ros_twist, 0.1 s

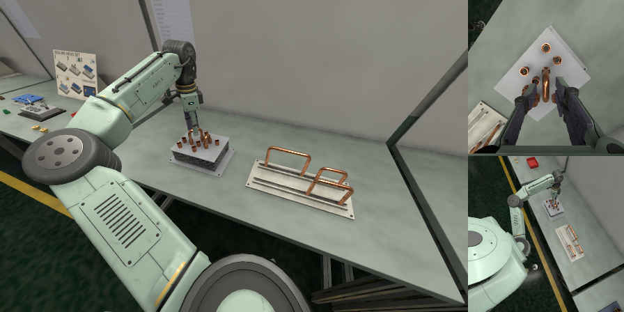R 721 250 143, 0 1 -100, 84 55 0, 34. Base. Camera 237 13 491, 71 11 -70, 16 -99 0

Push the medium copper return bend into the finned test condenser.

twist: {linear: {x: -0.003, y: -0.015, z: 0.054}, angular: {x: 0.00, y: 0.00, z: 0.00}}
gripper: {position: 0.034}
cmd_vel: {linear: {x: 0.000, y: 0.000}, angular: {z: 0.00}}
